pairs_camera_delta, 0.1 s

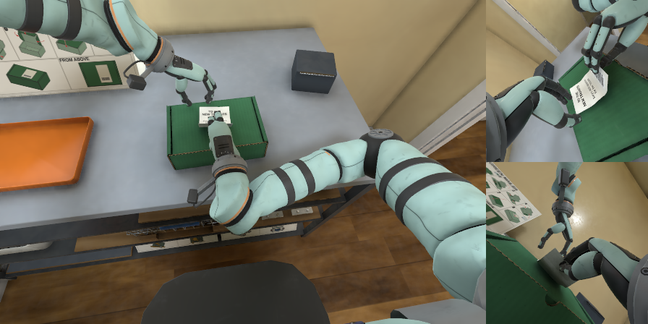R -60 -79 484, -16 -39 91, -9 -91 -40, 0, tips 14 41 102, 18 47 105, 5 46 104. L -108 -148 517, 0 50 86, -96 25 -15, 32, tips 13 -17 105, 18 -62 106, 3 -62 105. Base. Head -8 50. Camera 1304, 2 -50 -86

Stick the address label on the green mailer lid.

R: position x=+0 y=+8 z=+7 rotation rx=+1.0 ry=-0.2 rz=+0.1 thumb thumb_x=+2 thumb_y=+25 thumb_z=-16 index index_x=-2 index_y=-27 index_z=-17 middle middle_x=-1 middle_y=-14 middle_z=-9 | L: position x=+30 y=+2 z=+13 rotation rx=-0.1 ry=-0.4 rz=+1.4 grip=+1 thumb thumb_x=+0 thumb_y=+0 thumb_z=+1 index index_x=+0 index_y=+0 index_z=+0 middle middle_x=+0 middle_y=+0 middle_z=+0 | base forward=+0 left=+0 turn_left=+0.0
